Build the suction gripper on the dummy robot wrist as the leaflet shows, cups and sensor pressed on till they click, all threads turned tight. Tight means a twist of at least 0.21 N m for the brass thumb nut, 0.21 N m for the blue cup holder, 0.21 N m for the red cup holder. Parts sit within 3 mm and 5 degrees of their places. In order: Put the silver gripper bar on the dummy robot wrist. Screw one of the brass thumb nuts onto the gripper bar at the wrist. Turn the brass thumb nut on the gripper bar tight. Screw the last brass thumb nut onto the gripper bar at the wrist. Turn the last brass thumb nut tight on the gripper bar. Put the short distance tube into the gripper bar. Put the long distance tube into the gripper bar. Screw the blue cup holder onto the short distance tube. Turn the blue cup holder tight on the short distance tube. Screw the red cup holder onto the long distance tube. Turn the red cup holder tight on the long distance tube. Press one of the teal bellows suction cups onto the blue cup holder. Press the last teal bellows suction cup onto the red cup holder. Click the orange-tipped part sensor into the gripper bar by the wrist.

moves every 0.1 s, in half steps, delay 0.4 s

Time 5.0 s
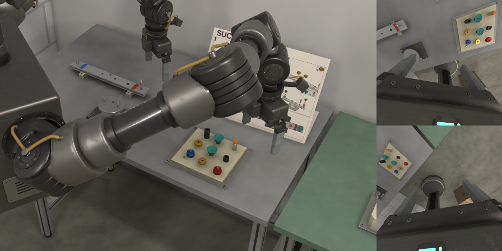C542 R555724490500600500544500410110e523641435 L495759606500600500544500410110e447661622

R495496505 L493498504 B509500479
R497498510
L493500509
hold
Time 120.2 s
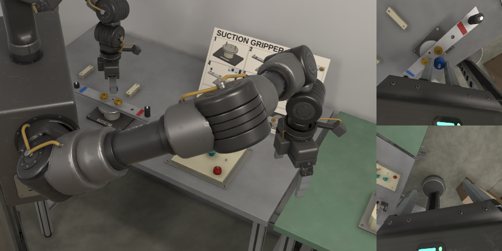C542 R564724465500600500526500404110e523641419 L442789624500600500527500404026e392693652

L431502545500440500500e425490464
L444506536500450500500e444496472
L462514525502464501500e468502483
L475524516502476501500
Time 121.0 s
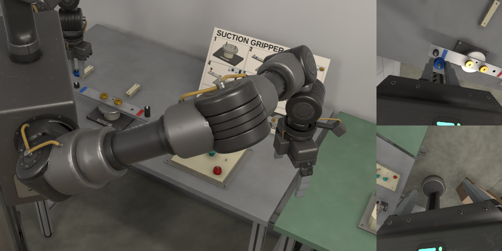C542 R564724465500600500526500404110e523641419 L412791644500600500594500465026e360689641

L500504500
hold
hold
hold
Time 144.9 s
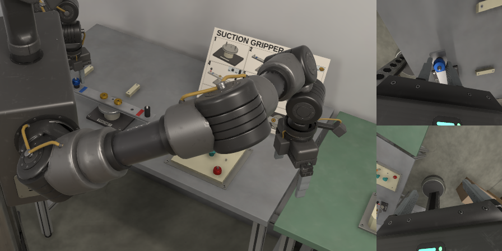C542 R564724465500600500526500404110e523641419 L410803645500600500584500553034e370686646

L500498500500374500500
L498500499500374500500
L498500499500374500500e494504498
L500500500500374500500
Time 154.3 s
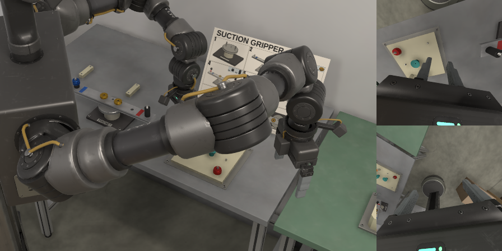C542 R565724464500600500526500404110e523641419 L508796584499600500442500581038e473701626

L556528447501464498500
L539534465501476498500
L519538483500486500500
L507536496
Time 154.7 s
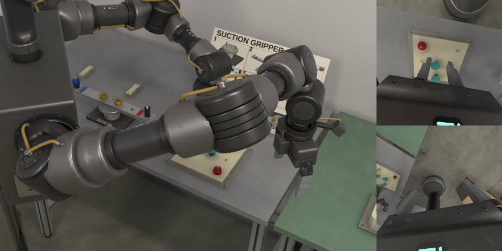C542 R564724465500600500526500404110e523641419 L526801567499600500415500552038e488707607

L502526501
hold
L500502500
hold
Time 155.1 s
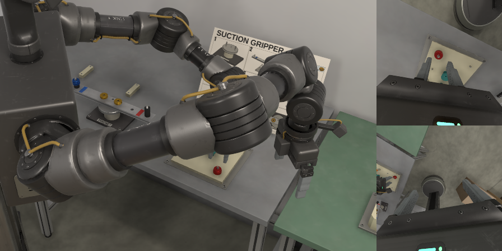C542 R564724464500600500526500404110e523641419 L535808558499600500406499534038e493713594

hold
hold
hold
L500500500
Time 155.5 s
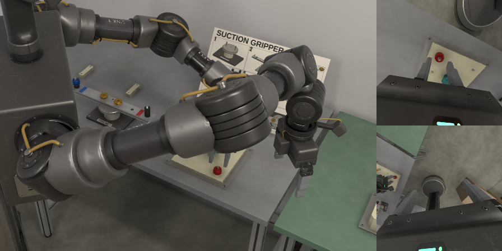C542 R564724465500600500526500404110e523641419 L535811559500600500406500533038e493715592

L500508500
L500522500
L498534499
L498538499
L500532500
L500524500
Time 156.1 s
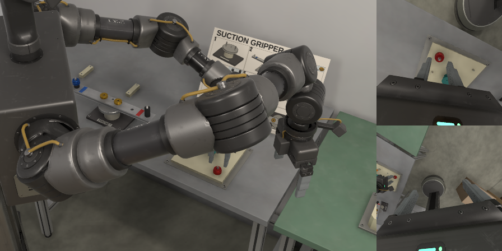C542 R564724465500600500526500404110e523641419 L535812559500600500406500534038e493715592

L500516500
hold
hold
hold
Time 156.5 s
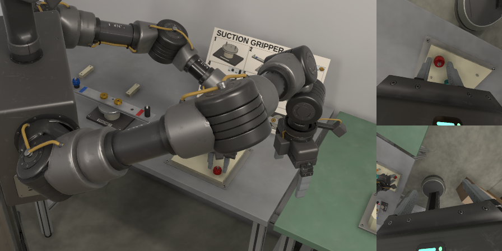C542 R564724465500600500526500404110e523641419 L535819559499600500406499533038e492720589

L500500500501500498462
hold
L500500500500500500500
hold
hold
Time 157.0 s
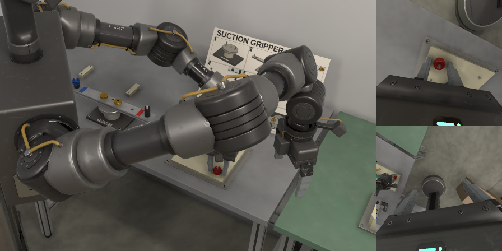C542 R564724464500600500526500404110e523641419 L535821559500600500406500534038e492721589

hold
hold
hold
L498476501500498500500
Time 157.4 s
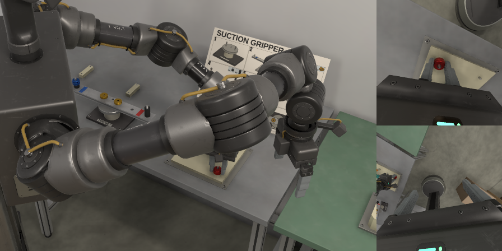C542 R564724464500600500526500404110e523641419 L535821559500600500406500534026e492721589

L495452505500494500500
L481438517500478500500e492462550
L460440532500460500500
L440446550500436500500e463474587
L424458562499420502500e456470591
L418462570499410502500e449460594
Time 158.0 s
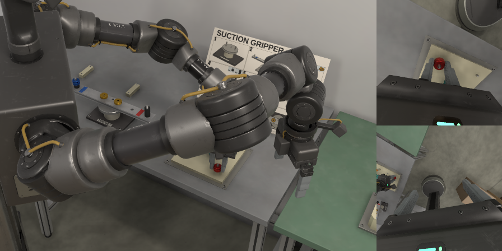C542 R564724464500600500526500404110e523641419 L535816559500600500405500532026e492719592

L416464568499410502500e447456587
L416464568499408502500e439460585
L417466566499410502500e437460578
L414466569499410502500e429458576
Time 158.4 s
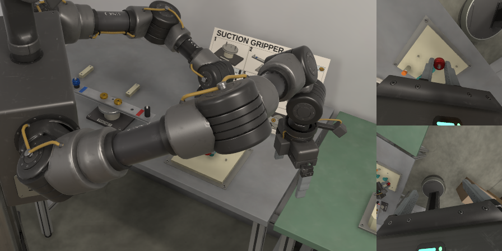C542 R564724465500600500526500404110e523641419 L522804570501600500401501484026e483710613

L414464569499410502500e422464571
L416464568499410502500e415474567
L419466567499412502500e417466558
L424468562499418502500e417464551
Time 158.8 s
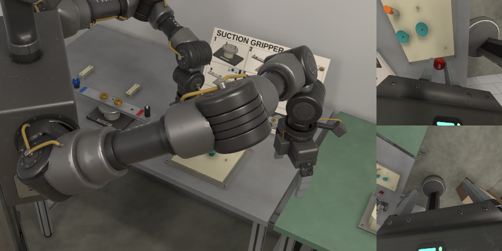C542 R564724464500600500526500404110e523641419 L507798582501600500425501433026e473704626

L433474552499428502500e422474542
L444480543499440502500e431488532
L459488534500454500500e444494524
L472502525500468500500e460498516
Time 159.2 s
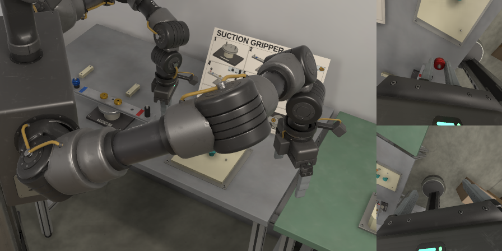C542 R564724465500600500526500404110e523641419 L488790598501600500487500401026e453695642

L481514517500478500500
L489524509500486500500
L493526504
L498518501
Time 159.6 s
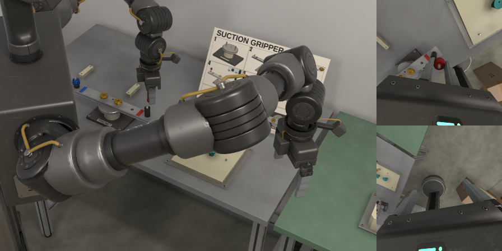C542 R564724465500600500526500404110e523641419 L479786606500600500523500403026e442693647

L500510500
L500504500
L500502500
hold
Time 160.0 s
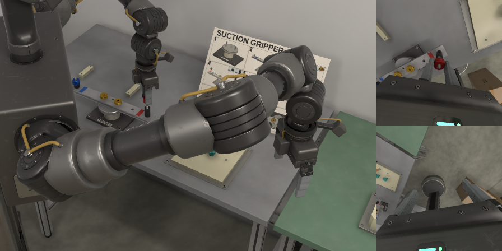C542 R564724465500600500526500404110e523641419 L476791608500600500534500406026e439695648

hold
hold
L501502498
L501506498
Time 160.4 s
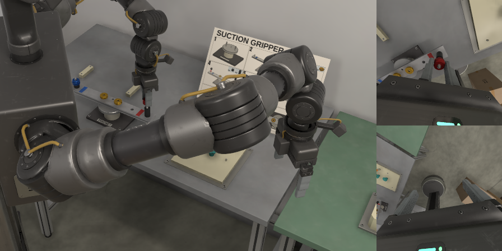C542 R564724465500600500526500404110e523641419 L476792608500600500534500406026e439696648

L501510498
L501514498
L500514500
L500514500
hold
L500504500
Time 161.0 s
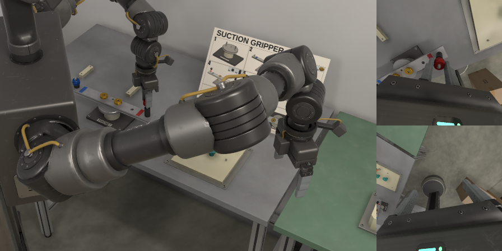C542 R564724465500600500526500404110e523641419 L476793608500600500534500406026e439697648

hold
hold
L500504500500548500500
L500504500500600500500
